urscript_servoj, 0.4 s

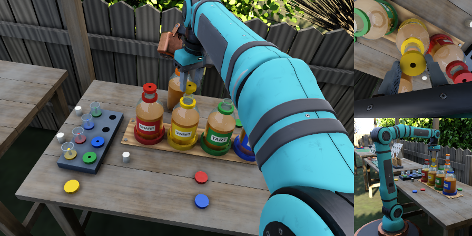R joints 2 -10 105 0 85 -24, 552 -19 264, 0 0 -100, -37 93 0, 43. Camera -23 169 691, 70 -19 -69, -18 -98 9
servoj([0.0391, -0.1793, 1.8405, 0.0025, 1.4754, -0.4186])
rq_move(156)

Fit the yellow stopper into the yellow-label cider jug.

servoj([0.0403, -0.1828, 1.8493, 0.0005, 1.4712, -0.4193])
rq_move(184)
